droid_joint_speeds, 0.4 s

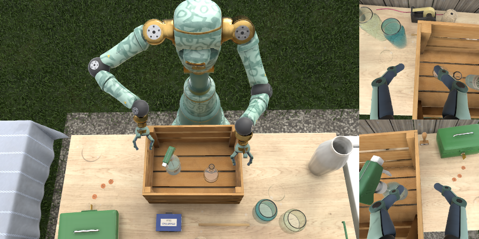R joints 54 66 -67 120 34 -62 152, 436 -228 1127, 69 0 -72, 0 -100 0, 44, tips 0 -28 96, 0 27 97. L joints 38 23 -24 97 22 -90 115, 503 163 1127, 57 0 -82, 0 -100 0, 44, tips 0 28 97, 0 -27 97. Torso joints 579. Camera 877 10 2382, -41 -7 -91, -2 100 -7

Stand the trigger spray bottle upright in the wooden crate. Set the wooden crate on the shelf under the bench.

[-0.08, -0.03, -0.02, -0.05, -0.10, 0.06, 0.04, 0.58, 0.000, 0.013, 0.000, 0.000, -0.013, 0.000, -0.06, 0.00, -0.01, -0.04, -0.03, 0.10, 0.00, 0.59, 0.000, -0.012, 0.000, 0.000, 0.013, 0.000, 0.000]
